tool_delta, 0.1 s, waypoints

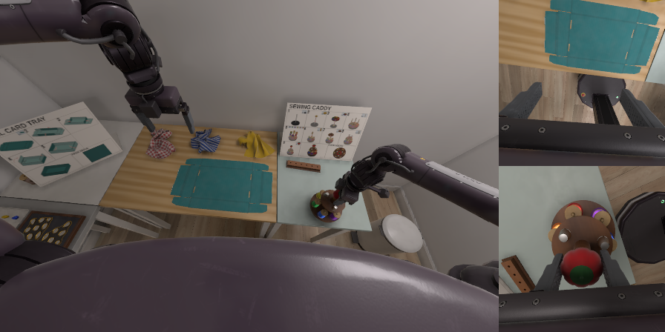R 369 657 251, 1 100 1, -41 2 -91, 50. L -229 358 350, 0 100 0, 100 0 -5, 110. Base. Camera 821, 0 85 52, 100 0 0

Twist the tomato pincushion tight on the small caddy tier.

R500501500500500576490 L500500500 B500500500
